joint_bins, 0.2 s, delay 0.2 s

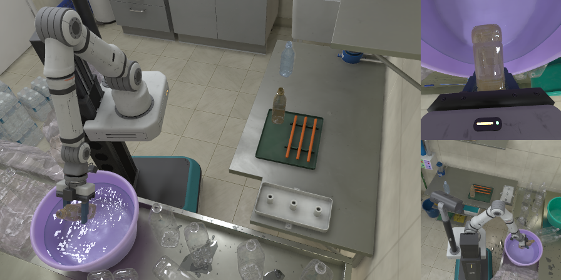R joints 99 25 132 0 -17 0, -26 -518 893, -10 -63 -77, 99 -16 0, 50. Torso joints 478. Camera 526 -988 1892, -10 62 -78, 99 7 -8

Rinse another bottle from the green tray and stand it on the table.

128 99 138 127 141 129 108 128
